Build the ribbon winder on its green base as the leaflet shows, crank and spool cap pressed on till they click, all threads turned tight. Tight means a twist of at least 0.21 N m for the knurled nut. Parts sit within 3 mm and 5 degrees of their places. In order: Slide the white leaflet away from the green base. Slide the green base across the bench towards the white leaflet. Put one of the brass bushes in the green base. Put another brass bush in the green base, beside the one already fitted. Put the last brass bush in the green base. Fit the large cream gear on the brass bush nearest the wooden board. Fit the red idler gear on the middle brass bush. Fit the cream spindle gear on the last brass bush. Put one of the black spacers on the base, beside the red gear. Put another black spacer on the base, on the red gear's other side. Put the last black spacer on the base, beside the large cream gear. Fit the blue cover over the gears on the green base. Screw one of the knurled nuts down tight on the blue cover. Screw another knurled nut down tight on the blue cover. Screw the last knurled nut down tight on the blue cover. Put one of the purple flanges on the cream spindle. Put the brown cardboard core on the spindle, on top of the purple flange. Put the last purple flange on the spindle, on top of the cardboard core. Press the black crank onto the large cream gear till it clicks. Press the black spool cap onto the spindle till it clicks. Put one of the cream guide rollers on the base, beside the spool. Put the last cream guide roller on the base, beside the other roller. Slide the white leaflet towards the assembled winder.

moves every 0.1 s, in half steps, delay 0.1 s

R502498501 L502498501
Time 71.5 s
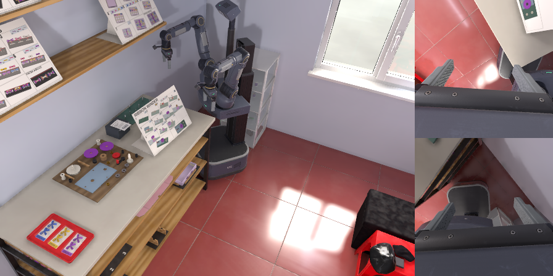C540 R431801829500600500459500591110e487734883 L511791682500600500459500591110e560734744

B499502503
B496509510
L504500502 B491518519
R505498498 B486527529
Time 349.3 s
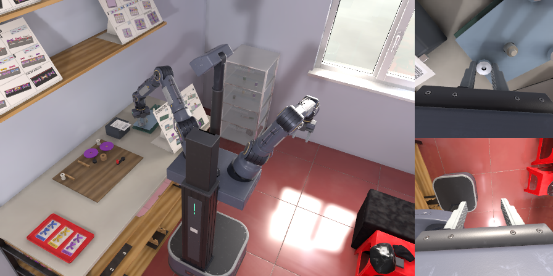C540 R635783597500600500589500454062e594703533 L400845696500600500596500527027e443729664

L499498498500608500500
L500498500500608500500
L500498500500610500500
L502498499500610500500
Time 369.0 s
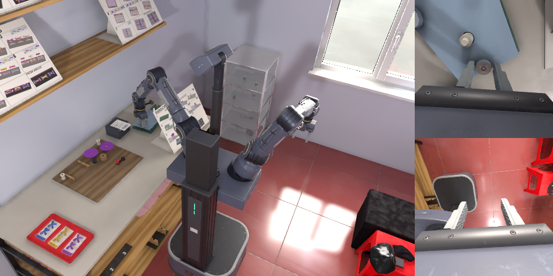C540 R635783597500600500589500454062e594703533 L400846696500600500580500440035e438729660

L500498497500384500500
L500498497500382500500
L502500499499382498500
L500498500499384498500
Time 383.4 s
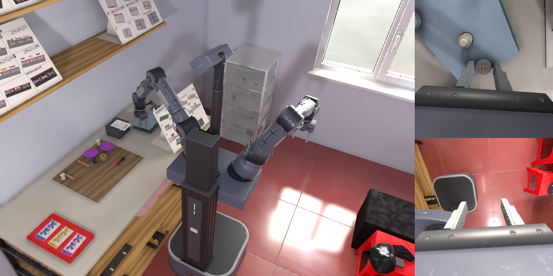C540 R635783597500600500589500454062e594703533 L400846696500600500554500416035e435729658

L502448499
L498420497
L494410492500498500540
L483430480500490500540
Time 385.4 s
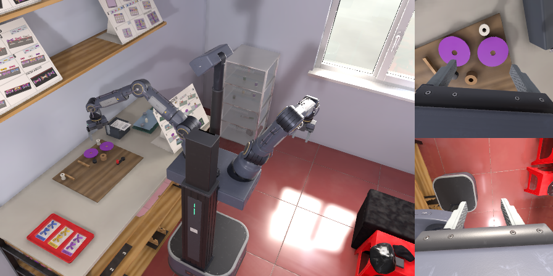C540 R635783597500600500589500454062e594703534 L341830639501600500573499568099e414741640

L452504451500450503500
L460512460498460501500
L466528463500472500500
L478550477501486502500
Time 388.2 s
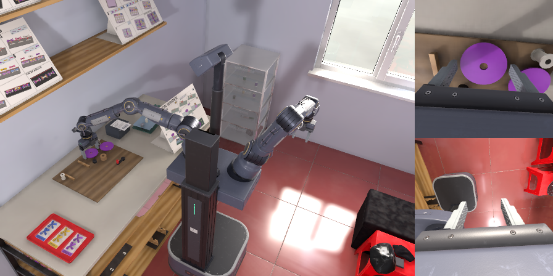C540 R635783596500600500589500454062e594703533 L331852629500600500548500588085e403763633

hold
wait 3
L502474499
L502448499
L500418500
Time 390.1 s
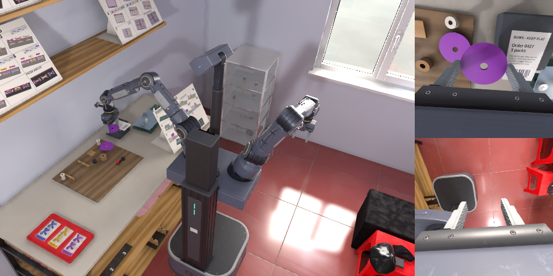C540 R635783597500600500589500454062e594703533 L365829671500600500544500590085e431731655

L569498583
L569498583500498500500
L570498585500498500500
L570498585500498500500
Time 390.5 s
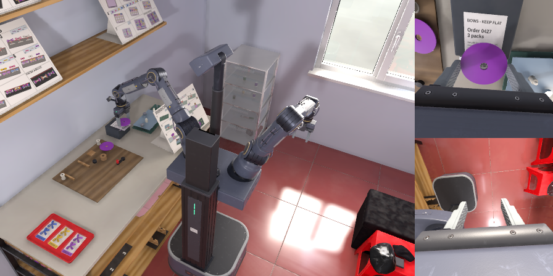C540 R635783597500600500589500454062e594703533 L378829686500600500543500590085e439728660

L570498585502498499500
L570498585502498499500
L572498584500498500500
L570498582500496500500
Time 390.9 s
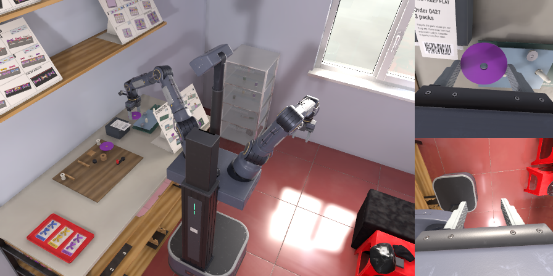C540 R635783597500600500589500454062e594703533 L393829705500600500541500591085e447729666

L570498585
L569498583e542520536
L566500580500498500500
L558504569
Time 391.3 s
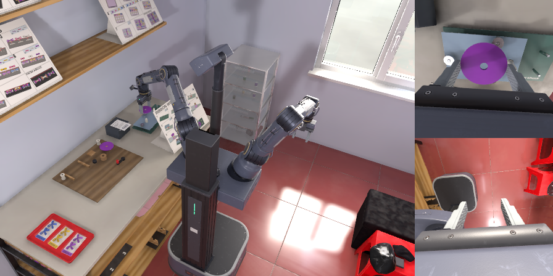C540 R635783597500600500589500454062e594703533 L407829723500600500540500592085e455733674

L549508556502498499500
L529516533
L512522513
L501516502
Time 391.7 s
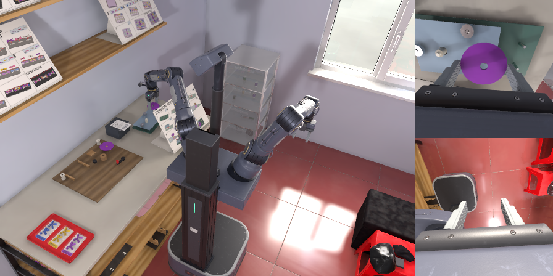C540 R635783597500600500589500454062e594703533 L416832733500600500538500592085e458738678

L499504498
hold
L500498497
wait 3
L499498496
hold
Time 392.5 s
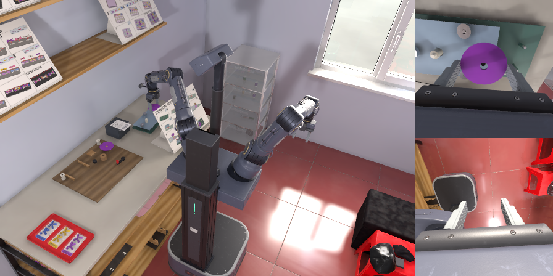C540 R635783597500600500589500454062e594703533 L416834734500600500539500592085e458738678

hold
hold
L499500498
L500506497
L500510497
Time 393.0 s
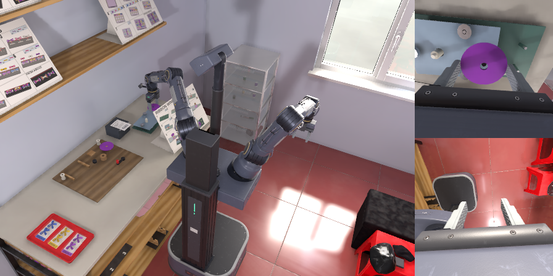C540 R635783597500600500589500454062e594703533 L416835733500600500538500592085e458739678

L500508497
L500508497
L502506499
L502508499
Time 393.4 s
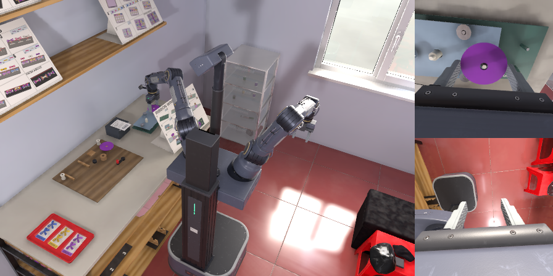C540 R635783597500600500589500454062e594703533 L416837733500600500539500592085e458740679

L502508499
L500510497
L499508498
L499506498
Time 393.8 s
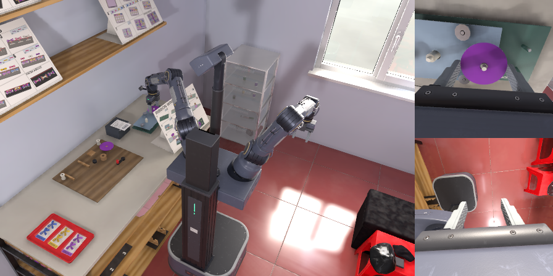C540 R635783597500600500589500454062e594703533 L416839733500600500538500592085e457741680

hold
L500500497
hold
hold
L502512499
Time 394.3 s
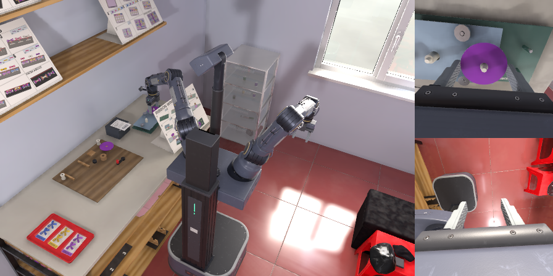C540 R635783597500600500589500454062e594703533 L416840733500600500539500592085e457741680

L502526499
L499532498
L499528498501500502510
L499516498
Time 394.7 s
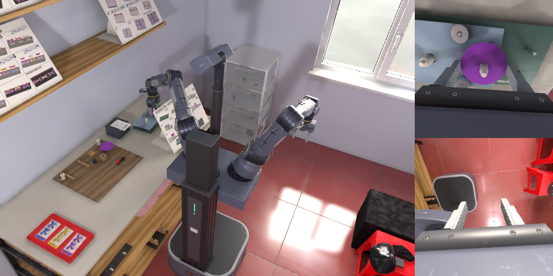C540 R635783597500600500589500454062e594703533 L416846733500600500539500592085e457745681

hold
L500500497
hold
hold
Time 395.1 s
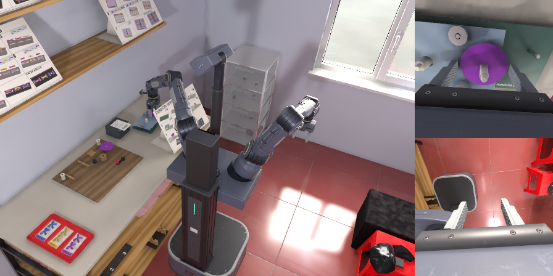C540 R635783597500600500589500454062e594703533 L416847733500600500539500592095e457745682

hold
hold
L499474498
L500446497
L498418491
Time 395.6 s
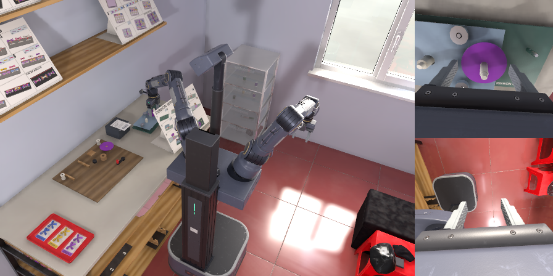C540 R635783597500600500589500454062e594703533 L416840733500600501538500592095e457742680

L493410478500500500460
L480438445500500500460
L466474413499500498460
L459502396
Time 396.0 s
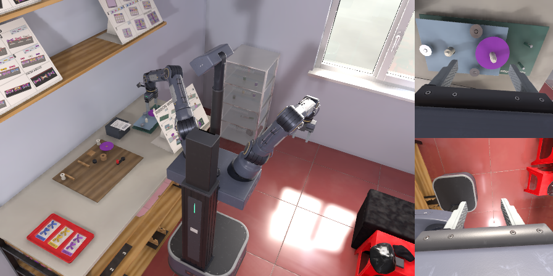C540 R635783597500600500589500454062e594703533 L412829723500600501538499592088e456730672

L457510395498500501464
L460514395
L459514394
L460512395
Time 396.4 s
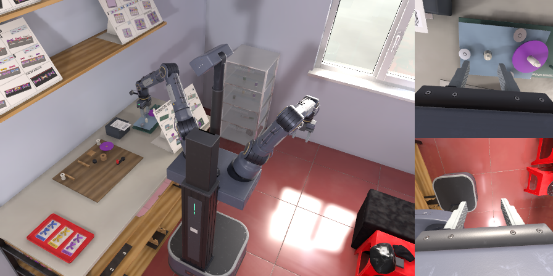C540 R635783597500600500589500454062e594703534 L402832698500600500539500592052e451723664

L459512396
L459512396
L459512396
L459512396
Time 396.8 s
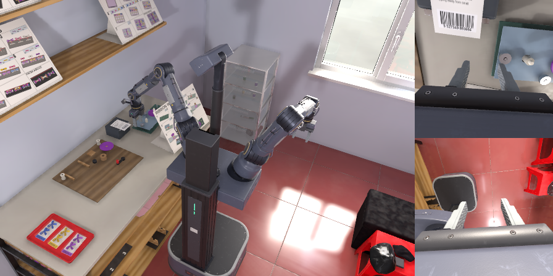C540 R635783597500600500589500454062e594703534 L393835677500600500539500592052e445721656

L456514393
L453514396
L451512400
L446512406
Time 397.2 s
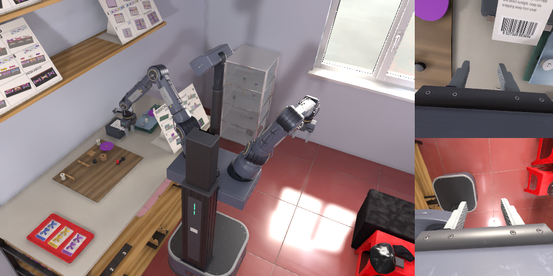C540 R635783597500600500589500454062e594703534 L384838658500600500539500592052e437721650

L440514405
L432512408
L430512412
L427512417
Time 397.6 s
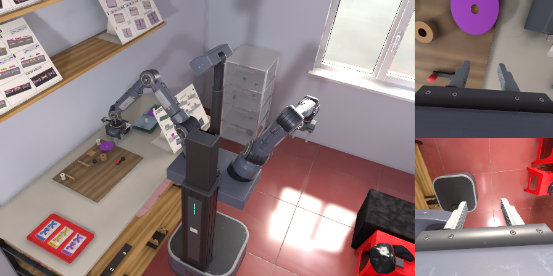C540 R635783597500600500589500454062e594703534 L370841638500600500538500592052e426727644

L426510423
L433508433
L443508440
L458506456
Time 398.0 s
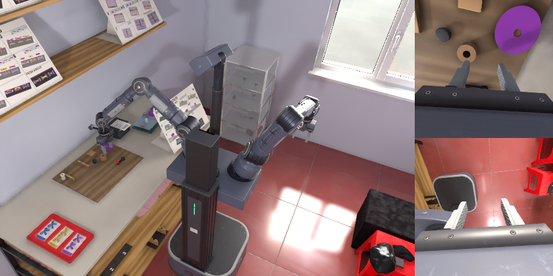C540 R635783596500600500589500454062e594703534 L356843624500600500539500592052e416736638

L473502473
L487500485
hold
hold
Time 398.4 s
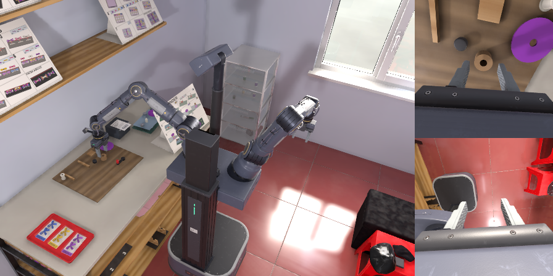C540 R635783596500600500589500454062e594703534 L352844620500600500538500592052e413739636

hold
hold
hold
L501498502
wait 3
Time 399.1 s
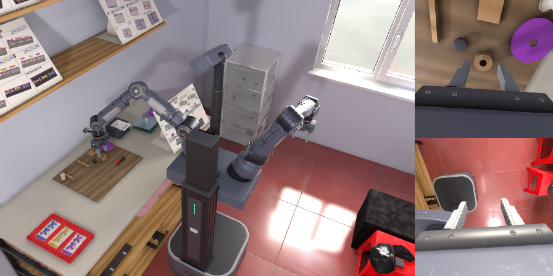C540 R635783596500600500589500454062e594703533 L352844620500600500538500592052e414739636

L502516499e495514506
L503532498
L503540498
L503536498
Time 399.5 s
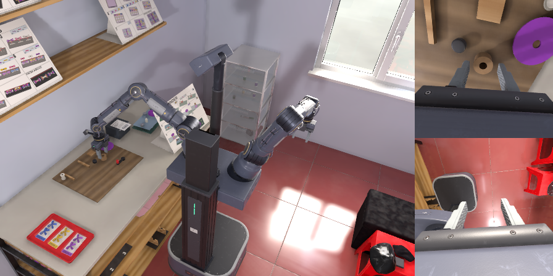C540 R635783597500600500589500454062e594703533 L353849620500600500538500592052e412742637

L502522499
hold
L500498500
L503498500500500500474
hold
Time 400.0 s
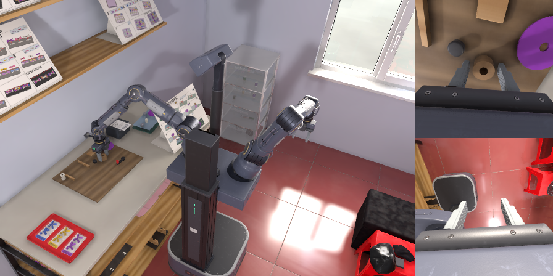C540 R635783596500600500589500454062e594703533 L353852620500600500538500592052e411744637

hold
hold
L500498500
hold
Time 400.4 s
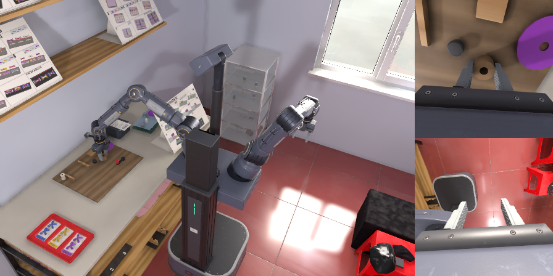C540 R635783596500600500589500454062e594703533 L353852620500600500538500592036e411744637

hold
hold
L502476499
L506454505
L525442527
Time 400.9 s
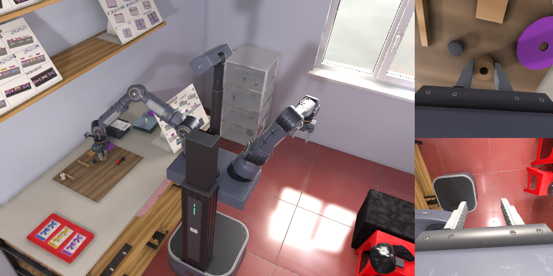C540 R635783596500600500589500454062e594703533 L353848621500600500538500592036e413741637

L547448550
L560458568
L569472576
L572480581
